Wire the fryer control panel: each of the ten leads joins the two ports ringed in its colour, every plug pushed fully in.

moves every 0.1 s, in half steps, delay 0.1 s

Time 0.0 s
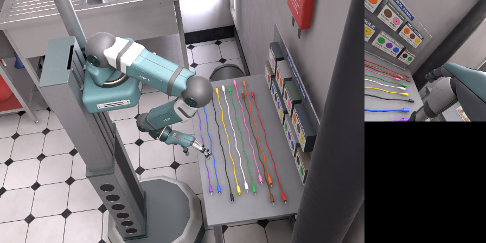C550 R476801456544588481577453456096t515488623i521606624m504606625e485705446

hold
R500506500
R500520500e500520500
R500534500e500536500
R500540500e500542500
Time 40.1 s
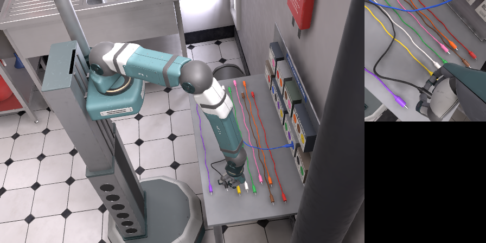C550 R500829433436576496576564510002t518534607i519557607m507545564e486687443

R498534500500504500500
R500528502500502500500
R500518502
Rt500504498
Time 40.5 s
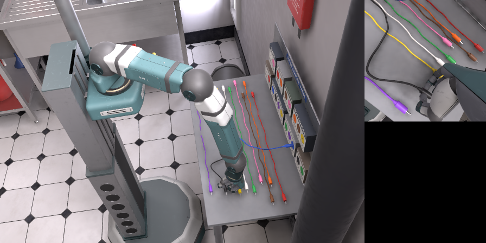C550 R499836433435576499576565507002t518534607i519557607m507545564e486694443

Ri500497499
hold
hold
hold
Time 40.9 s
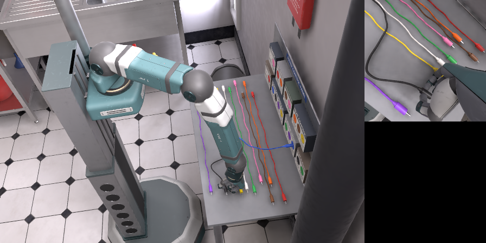C550 R499836434435576499576565507002t517534607i518557608m507545564e486695443

hold
Rt501503499i501497499
Rt500501500i500499500
Rt500499500i500501500
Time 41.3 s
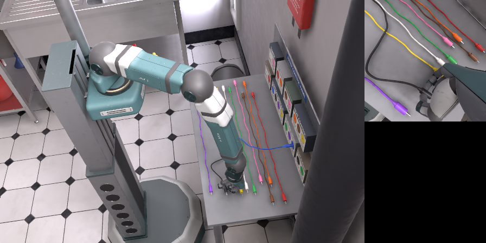C550 R499836434435576499576565507003t518534607i519558608m507545564e486695443

Rt500497500i500503500
Rt500495501i500505499
Rt500497500i499504500
hold
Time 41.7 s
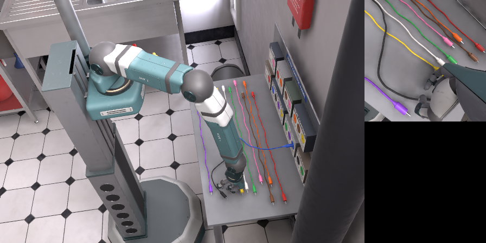C550 R499836434435576499576565507009t517529608i518562607m507545564e486695443

hold
hold
hold
hold
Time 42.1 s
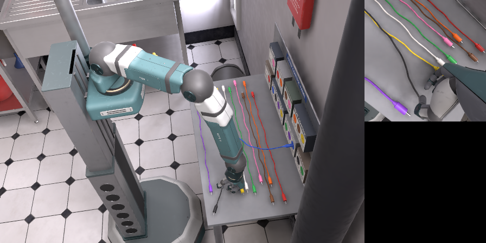C550 R499836434435576499576565507009t517529607i518562608m507545564e486695443

hold
hold
R494490490492504488500i500502500
R488480478484508474500
R482474470480510464500m500499503
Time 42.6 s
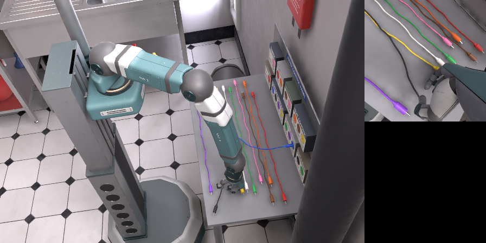C550 R499836433438578498578562505010t517529607i518563608m507545564e485693442

R478472466476512460500m500500506
R476474464474514458500t500501499m500500506
R476478462472514458500m499500506
R472486458472516460500m499499505
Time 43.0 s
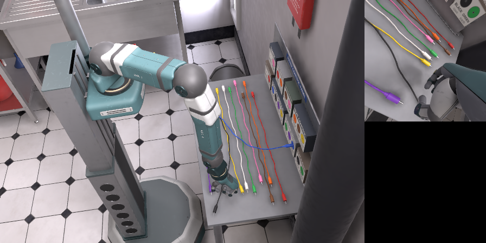C550 R496831426462592488592537488010t517529607i518564608m507544569e481683437

R470494456472516462500
R472504458476514468500
R478512466480512476500
R486510480488506488500
